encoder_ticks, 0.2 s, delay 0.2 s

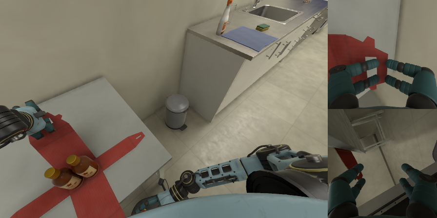R joints 20 41 -95 100 -49 25 -102, 112 54 730, -31 90 -31, -24 -39 -89, 80, tips 19 -48 131, 19 49 131, -19 48 131, -19 -48 131. L joints 78 82 -86 132 -141 76 83, 492 356 992, 64 30 -71, 64 30 70, 10, tips 19 13 109, 19 -14 110, -19 -14 110, -19 13 109. Torso joints 699. Base. Camera 123 -18 1392, 59 -16 -79, -25 -97 0
2272,2509,969,3190,1491,2338,891,80,19,-48,131,19,49,131,-19,48,131,-19,-48,131,2936,2983,1073,3550,447,2915,2989,10,19,13,109,19,-14,110,-19,-14,110,-19,13,109,699,0,0,2048

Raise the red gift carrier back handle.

2271,2510,969,3191,1490,2337,890,80,19,-47,131,19,49,131,-19,48,131,-19,-48,131,2914,2841,1078,3225,675,2847,2787,0,18,9,106,19,-8,105,-19,-7,105,-19,7,105,699,0,0,2048
